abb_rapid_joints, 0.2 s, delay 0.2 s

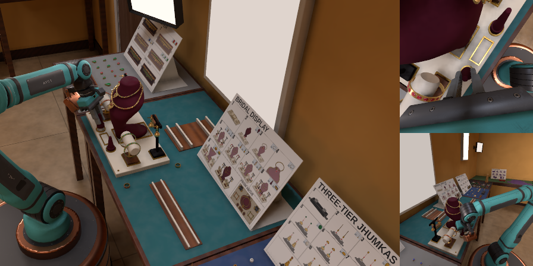R joints -57 -30 133 -21 75 -93, 287 210 71, 31 -14 -94, -42 -91 0, 21. Camera 473 -1267 1125, 12 79 -60, 99 -11 6
MoveAbsJ [-57.2,-29.9,132.6,-20.6,75.2,-92.8], vmax, fine, tool0;
g_MoveTo 20.7;

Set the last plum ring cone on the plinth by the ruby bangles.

MoveAbsJ [-57.4,-29.6,133.6,-20.7,74.1,-92.0], vmax, fine, tool0;
g_MoveTo 0.0;
